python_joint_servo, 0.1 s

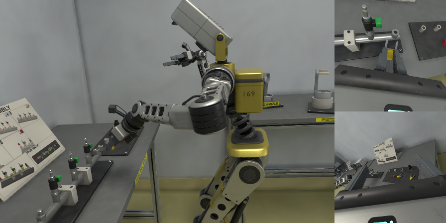R joints 13 41 51 134 -79 82 13, 351 -305 348, 77 63 -7, 58 -74 -34, 110. L joints 106 95 -116 133 -129 43 43, 433 327 104, 73 -14 -67, -19 -98 0, 15. Torso joints 386. Base. Camera -28 1153 472, 26 -93 -27, -96 -25 -7
right.servo_j([0.226, 0.719, 0.882, 2.335, -1.380, 1.423, 0.221])
right.gripper.move(0.110)
left.servo_j([1.849, 1.653, -2.032, 2.317, -2.245, 0.748, 0.746])
left.gripper.move(0.015)
torso.move(0.386)
base.move(0.000, 0.000, 0.000)

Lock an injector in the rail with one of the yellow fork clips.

right.servo_j([0.226, 0.720, 0.882, 2.336, -1.381, 1.423, 0.222])
left.servo_j([1.826, 1.817, -1.969, 2.295, -2.120, 0.737, 0.555])
left.gripper.move(0.000)
